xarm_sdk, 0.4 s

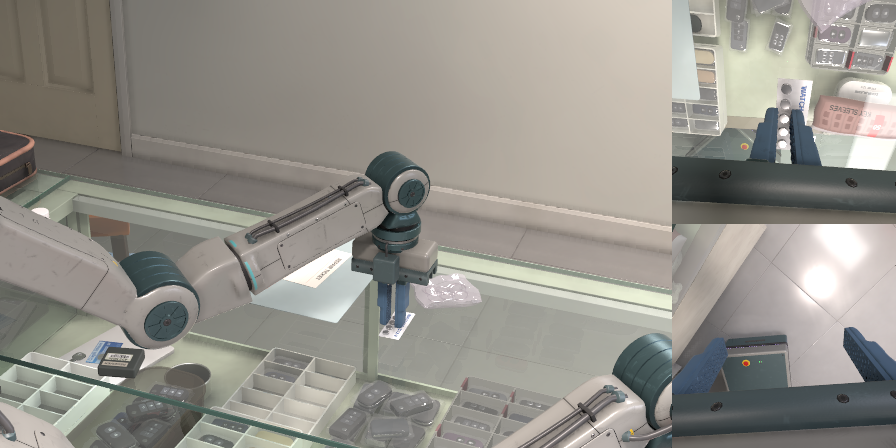R 724 -240 1031, 0 0 -100, 0 -100 0, 110. L 740 327 985, 1 0 -100, 70 -72 1, 11. Camera 120 -890 1814, 36 82 -45, 92 -39 1
right.set_servo_cartesian([724.5, -240.0, 1030.8, 179.9, 0.1, 0.0])
right.set_gripper_position(850)
left.set_servo_cartesian([739.5, 327.5, 984.6, 179.6, -0.3, 44.3])
left.set_gripper_position(85)

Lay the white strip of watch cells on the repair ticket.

right.set_servo_cartesian([724.6, -240.1, 1030.5, 179.9, 0.1, 0.0])
left.set_servo_cartesian([739.8, 327.7, 991.0, 179.7, -0.1, 44.3])
left.set_gripper_position(65)
